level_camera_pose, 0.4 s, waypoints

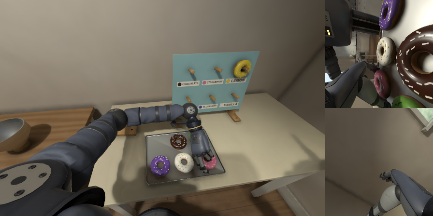R 563 61 128, 39 1 92, 92 3 -39, 96, tips 15 -12 123, 21 106 124, 4 106 125, -13 107 122, -28 104 102. L 192 507 232, 61 77 -19, 30 0 95, 94, tips 15 8 124, 24 -101 125, 6 -101 125, -9 -41 66, -21 -39 59. Head 24 42. Camera 532, 0 67 74, 100 0 0
R641515282539501592592503461096t500500500i500500500m500500500r500500500l500500500 L548627308561577481530500595094t500500500i500500500m500500500r500500500l500500500 E500500

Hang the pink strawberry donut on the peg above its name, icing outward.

R641515282540501592592503460096 L548627308561577481530500595072t500487500i500513500m500513500r500499499 E499500
